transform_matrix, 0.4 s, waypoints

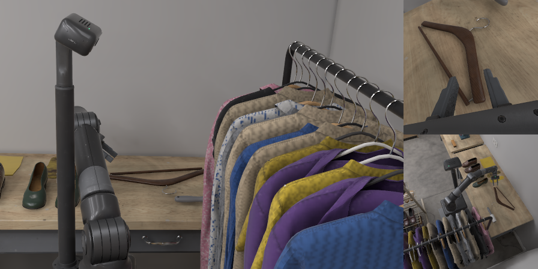R 41 682 978, 79 -21 -57, -26 -97 0, 44. Camera 104 -1316 1782, 14 93 -33, 99 -12 7
matrix: 0.552 -0.261 0.792 0.041 -0.150 -0.965 -0.214 0.682 0.821 -0.001 -0.572 0.978; gripper: 0.044

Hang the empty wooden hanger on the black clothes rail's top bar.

matrix: 0.558 -0.266 0.786 0.069 -0.151 -0.964 -0.220 0.674 0.816 0.004 -0.578 0.905
